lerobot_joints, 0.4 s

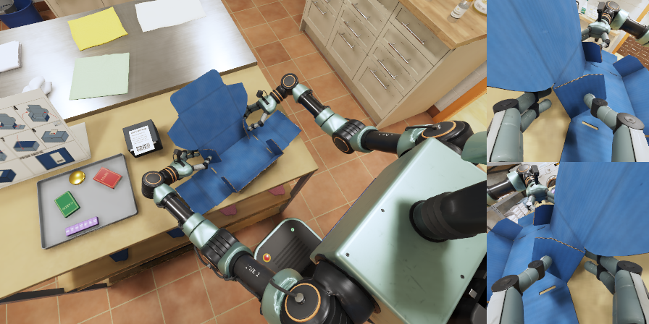R joints 30 12 62 73 -87 22, 607 -135 930, 16 88 -45, 91 -30 -27, 48, tips 0 -33 145, 12 32 147, -12 32 146. L joints 36 8 52 69 -89 17, 618 100 929, 8 -89 -45, -94 -22 27, 48, tips 0 33 146, 12 -32 147, -12 -33 146. Torso joints 760. Base. Camera 223 277 1780, 28 -30 -91, -69 -72 2
{"right_j1.pos": 30.0, "right_j2.pos": 12.0, "right_j3.pos": 62.2, "right_j4.pos": 73.4, "right_j5.pos": -87.1, "right_j6.pos": 22.0, "right_grip.pos": 38, "right_thumb_x.pos": 0.0, "right_thumb_y.pos": -32.8, "right_thumb_z.pos": 145.4, "right_index_x.pos": 11.5, "right_index_y.pos": 32.0, "right_index_z.pos": 146.7, "right_middle_x.pos": -11.5, "right_middle_y.pos": 32.4, "right_middle_z.pos": 146.2, "left_j1.pos": 36.3, "left_j2.pos": 7.6, "left_j3.pos": 52.4, "left_j4.pos": 69.5, "left_j5.pos": -89.0, "left_j6.pos": 16.7, "left_grip.pos": 38, "left_thumb_x.pos": 0.0, "left_thumb_y.pos": 32.8, "left_thumb_z.pos": 145.6, "left_index_x.pos": 11.5, "left_index_y.pos": -32.5, "left_index_z.pos": 146.7, "left_middle_x.pos": -11.5, "left_middle_y.pos": -32.6, "left_middle_z.pos": 146.3, "t1.pos": 759.9, "forward.pos": 0.0, "left.pos": 0.0, "turn_left.pos": 0.0}

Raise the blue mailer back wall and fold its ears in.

{"right_j1.pos": 29.9, "right_j2.pos": 12.1, "right_j3.pos": 62.0, "right_j4.pos": 73.4, "right_j5.pos": -87.0, "right_j6.pos": 21.8, "right_grip.pos": 38, "right_thumb_x.pos": 0.0, "right_thumb_y.pos": -33.2, "right_thumb_z.pos": 145.6, "right_index_x.pos": 11.5, "right_index_y.pos": 31.8, "right_index_z.pos": 146.7, "right_middle_x.pos": -11.5, "right_middle_y.pos": 32.1, "right_middle_z.pos": 146.2, "left_j1.pos": 36.3, "left_j2.pos": 7.6, "left_j3.pos": 52.4, "left_j4.pos": 69.4, "left_j5.pos": -89.0, "left_j6.pos": 16.7, "left_grip.pos": 38, "left_thumb_x.pos": 0.0, "left_thumb_y.pos": 33.3, "left_thumb_z.pos": 145.7, "left_index_x.pos": 11.5, "left_index_y.pos": -32.4, "left_index_z.pos": 146.7, "left_middle_x.pos": -11.5, "left_middle_y.pos": -32.7, "left_middle_z.pos": 146.3, "t1.pos": 759.8, "forward.pos": 0.0, "left.pos": -0.1, "turn_left.pos": 0.0}
